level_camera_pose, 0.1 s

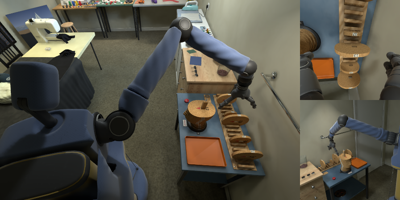R 588 849 606, 13 98 -15, 99 -14 -6, 152, tips 0 -111 163, 15 110 165, -15 110 165. Base. Camera 1060, -4 77 64, 100 5 0
R647712401513598485599486494152t500500500i500500500m500500500 B500500500

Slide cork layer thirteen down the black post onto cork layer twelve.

R649718394518598497598482493152
